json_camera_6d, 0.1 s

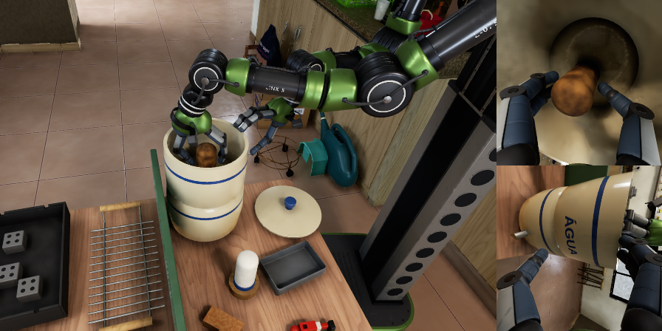R 1 -70 927, -74 67 -12, -29 -48 -83, 104, tips 0 -57 146, 12 64 145, -12 64 145. L -106 -18 863, 19 72 67, -98 17 9, 58, tips 0 37 145, 12 -38 147, -12 -38 146. Base. Camera 806, 10 -74 -67
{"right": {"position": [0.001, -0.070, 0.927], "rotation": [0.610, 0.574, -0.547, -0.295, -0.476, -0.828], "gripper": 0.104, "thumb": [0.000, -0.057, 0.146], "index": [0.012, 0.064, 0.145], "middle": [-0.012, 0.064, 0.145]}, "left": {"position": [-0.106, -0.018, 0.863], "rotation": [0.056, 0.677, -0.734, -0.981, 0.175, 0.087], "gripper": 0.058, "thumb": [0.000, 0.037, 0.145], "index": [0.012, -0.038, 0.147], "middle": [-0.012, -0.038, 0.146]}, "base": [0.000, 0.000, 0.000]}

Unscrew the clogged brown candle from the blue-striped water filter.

{"right": {"position": [0.001, -0.064, 0.934], "rotation": [0.610, 0.573, -0.547, -0.311, -0.462, -0.830], "gripper": 0.090, "thumb": [0.000, -0.057, 0.145], "index": [0.012, 0.053, 0.147], "middle": [-0.012, 0.053, 0.147]}, "left": {"position": [-0.108, -0.015, 0.866], "rotation": [0.056, 0.677, -0.734, -0.981, 0.173, 0.085], "gripper": 0.050, "thumb": [0.000, 0.035, 0.145], "index": [0.012, -0.036, 0.146], "middle": [-0.012, -0.036, 0.146]}, "base": [0.000, 0.000, 0.000]}
